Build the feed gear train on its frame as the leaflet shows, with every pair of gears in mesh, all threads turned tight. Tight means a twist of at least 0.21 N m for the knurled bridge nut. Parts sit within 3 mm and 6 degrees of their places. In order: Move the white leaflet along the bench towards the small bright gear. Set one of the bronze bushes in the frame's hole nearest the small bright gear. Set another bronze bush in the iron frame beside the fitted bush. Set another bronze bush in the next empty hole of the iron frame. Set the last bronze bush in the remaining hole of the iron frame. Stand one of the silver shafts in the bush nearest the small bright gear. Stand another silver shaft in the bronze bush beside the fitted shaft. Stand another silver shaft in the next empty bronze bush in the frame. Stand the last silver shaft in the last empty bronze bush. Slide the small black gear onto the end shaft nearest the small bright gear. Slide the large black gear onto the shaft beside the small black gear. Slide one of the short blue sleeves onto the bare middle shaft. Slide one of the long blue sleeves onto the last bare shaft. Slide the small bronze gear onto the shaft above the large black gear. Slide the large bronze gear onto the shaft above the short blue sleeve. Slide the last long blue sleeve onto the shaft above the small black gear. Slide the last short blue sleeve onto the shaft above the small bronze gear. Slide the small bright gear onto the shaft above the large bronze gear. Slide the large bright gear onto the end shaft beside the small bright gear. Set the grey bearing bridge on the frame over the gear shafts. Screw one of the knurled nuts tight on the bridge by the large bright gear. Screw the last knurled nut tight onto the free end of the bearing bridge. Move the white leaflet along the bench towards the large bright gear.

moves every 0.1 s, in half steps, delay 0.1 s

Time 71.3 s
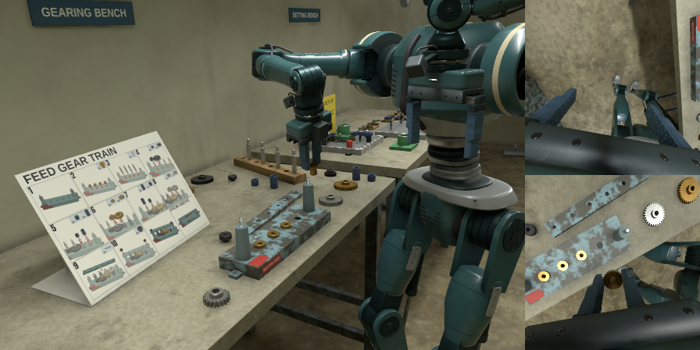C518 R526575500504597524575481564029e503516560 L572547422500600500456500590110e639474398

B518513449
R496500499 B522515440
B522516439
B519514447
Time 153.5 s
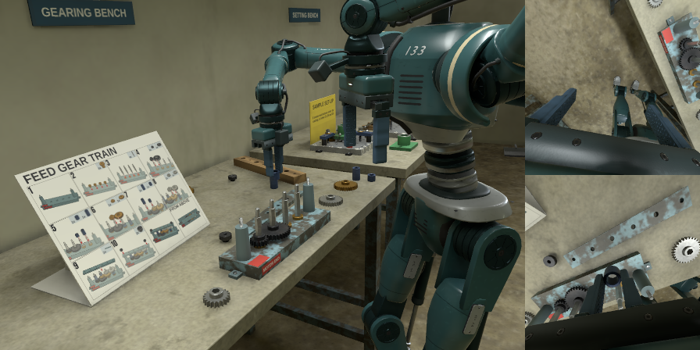C518 R504585518500600500570500572026e514511588 L541547423500600500480500598110e602474383

R518480408e471488417
R516488422
R511502446
R507514471
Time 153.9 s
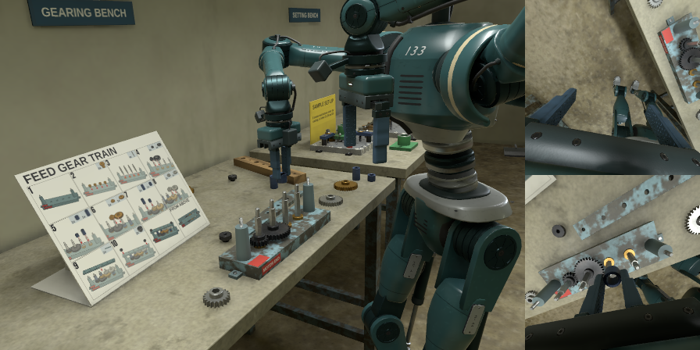C518 R508582499500600500570500572026e509509572 L541547423500600500480500598110e602474383

R503512488
hold
hold
hold
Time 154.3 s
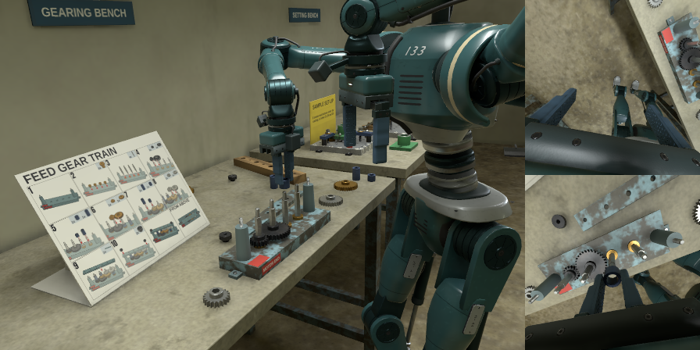C518 R509584497500600499570500572026e509510571 L541547423500600500480500598110e602474383

R499506502
R499514502499500497500
R500524500
R500532500
R500530500
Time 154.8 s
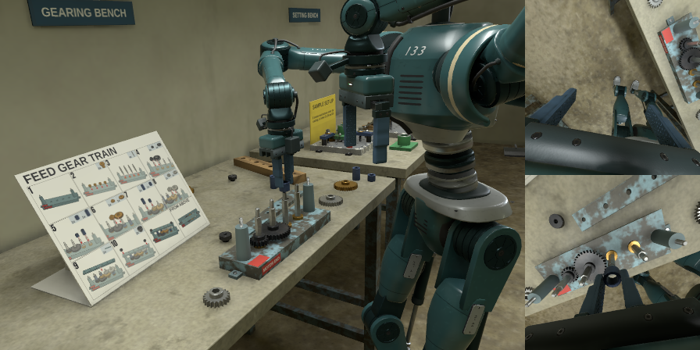C518 R509588497502600499570500572026e508513570 L541547423500600500480500598110e602474383

R500522500
R500516500
R500512500
R500506500
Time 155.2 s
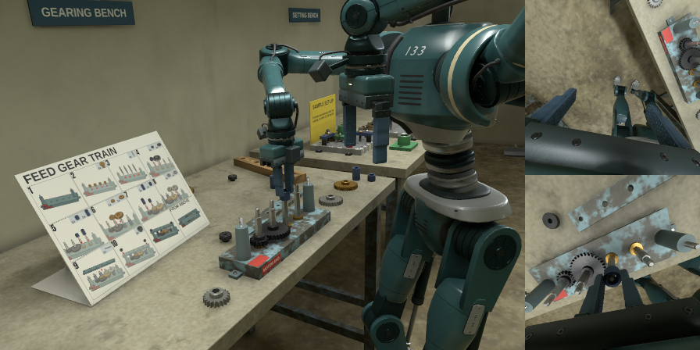C518 R509592497501600499570500572026e508515570 L541547423500600500480500598110e602474383

hold
hold
R500520500
R500542500
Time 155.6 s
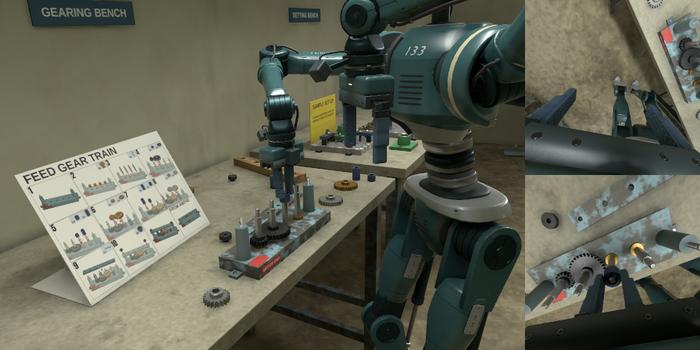C518 R509593497501600499570500572026e508516570 L541547423500600500480500598110e602474383

R500556500
R500558500
R500548500
R500536500
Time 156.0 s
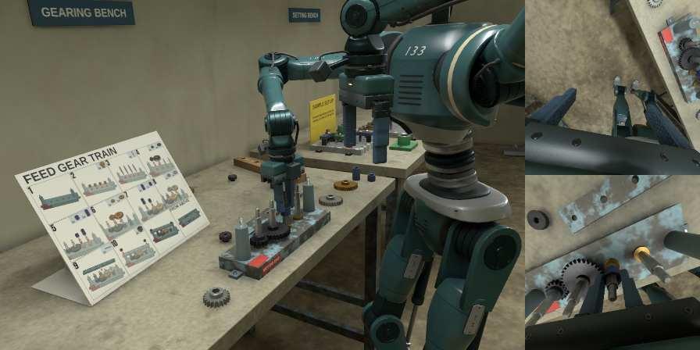C518 R509605497502600499570500572026e508523568 L541547423500600500480500598110e602474383

R500520500
R500508500500500500513
hold
R500500500
